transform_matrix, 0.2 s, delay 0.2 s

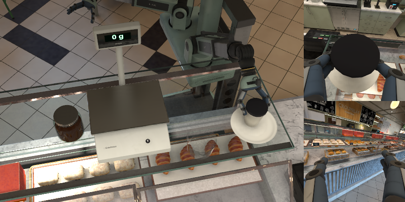R 658 -201 1251, 62 78 -7, 78 -59 21, 126, tips 0 -75 146, 12 74 147, -12 74 147. L 80 792 1410, 4 77 -64, 100 -5 0, 71, tips 0 46 145, 12 -43 147, -12 -41 146. Camera 765 1555 2711, -17 -57 -80, -96 29 0
right matrix: -0.126 0.777 0.616 0.658 0.186 -0.592 0.784 -0.201 0.974 0.213 -0.070 1.251; gripper: 0.126; thumb: 0.000 -0.075 0.146; index: 0.012 0.074 0.147; middle: -0.012 0.074 0.147
left matrix: 0.028 0.999 0.040 0.080 0.642 -0.048 0.765 0.792 0.766 0.004 -0.643 1.410; gripper: 0.071; thumb: 0.000 0.046 0.145; index: 0.012 -0.043 0.147; middle: -0.012 -0.041 0.146

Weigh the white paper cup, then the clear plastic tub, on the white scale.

right matrix: -0.126 0.777 0.617 0.658 0.186 -0.592 0.784 -0.201 0.975 0.213 -0.070 1.251
left matrix: 0.026 0.999 0.037 0.080 0.643 -0.045 0.765 0.792 0.766 0.004 -0.643 1.406; gripper: 0.056; thumb: 0.000 0.037 0.144; index: 0.012 -0.036 0.146; middle: -0.012 -0.034 0.146
